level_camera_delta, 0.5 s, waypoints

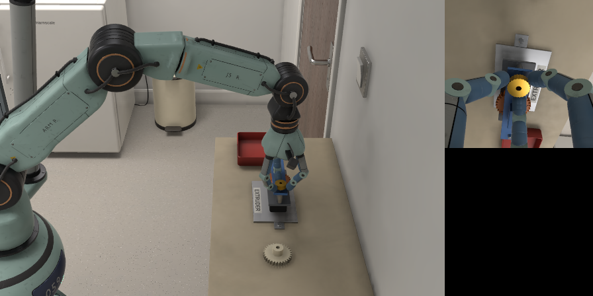R 132 784 1038, 0 100 0, -92 0 39, 26, tips 0 -21 146, 18 10 146, -18 11 147. Base. Camera 890, 0 55 83, 100 0 0

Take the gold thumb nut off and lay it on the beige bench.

R500500500500623500506t500497500i502502500m498502500 B500500500
